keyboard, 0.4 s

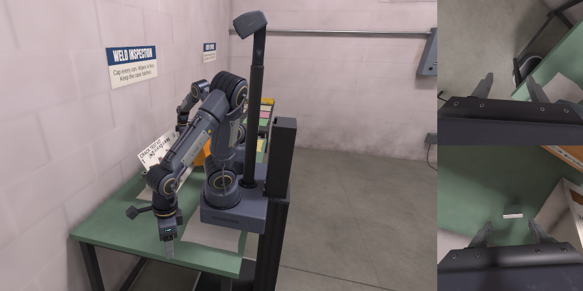R -247 672 1591, -8 100 -2, 26 0 -97, 72. L -137 565 548, 0 100 0, -29 0 96, 66. Base. Camera 804, 1 40 92, 100 -2 0

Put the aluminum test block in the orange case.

R> a3 f26 s7 e1 x3
